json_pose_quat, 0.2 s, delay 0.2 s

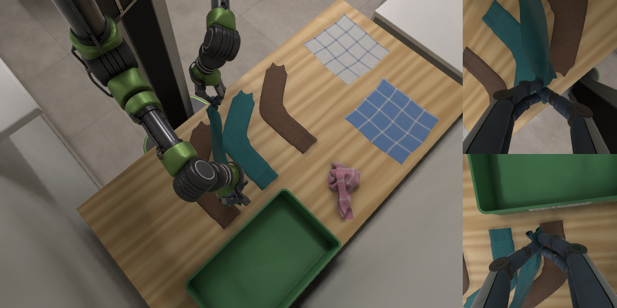R 431 -291 944, 23 -7 -97, -31 -95 0, 0, tips 0 -7 145, 12 5 146, -12 7 147. L 216 -54 945, 23 -7 -97, -91 -36 -19, 0, tips 0 8 144, 12 -4 146, -12 -4 146. Base. Camera 497 -432 1750, -16 29 -94, 86 50 1
{"right": {"position": [0.431, -0.291, 0.944], "rotation": [0.017, 0.980, -0.156, 0.119], "gripper": 0.000, "thumb": [0.000, -0.007, 0.145], "index": [0.012, 0.005, 0.146], "middle": [-0.012, 0.007, 0.147]}, "left": {"position": [0.216, -0.054, 0.945], "rotation": [0.038, -0.817, 0.564, -0.114], "gripper": 0.000, "thumb": [0.000, 0.008, 0.144], "index": [0.012, -0.004, 0.146], "middle": [-0.012, -0.004, 0.146]}, "base": [0.000, 0.000, 0.000]}

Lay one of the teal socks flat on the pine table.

{"right": {"position": [0.413, -0.272, 0.930], "rotation": [0.016, 0.982, -0.157, 0.108], "thumb": [0.000, 0.019, 0.130], "index": [0.012, -0.014, 0.136], "middle": [-0.012, -0.014, 0.136]}, "left": {"position": [0.197, -0.037, 0.930], "rotation": [0.035, -0.818, 0.565, -0.104], "thumb": [0.000, -0.015, 0.131], "index": [0.012, 0.014, 0.136], "middle": [-0.012, 0.015, 0.136]}}
